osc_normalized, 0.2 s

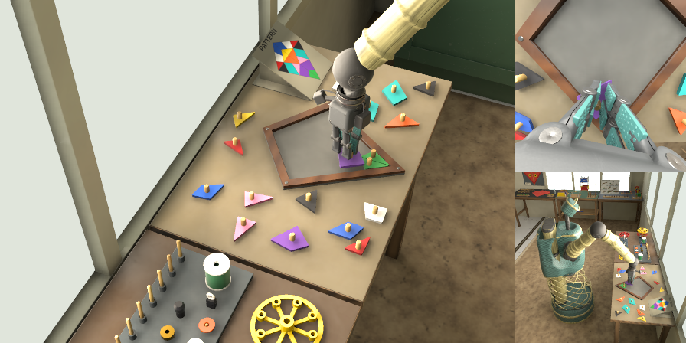R 613 -414 56, 0 1 -100, -51 -86 -1, 11. Base. Camera 523 787 1281, 16 -65 -74, -97 -23 -2

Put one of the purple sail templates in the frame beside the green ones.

[0.002, -0.003, -0.065, 0.000, 0.000, 0.000, 0.88, 0.000, 0.000, 0.000]
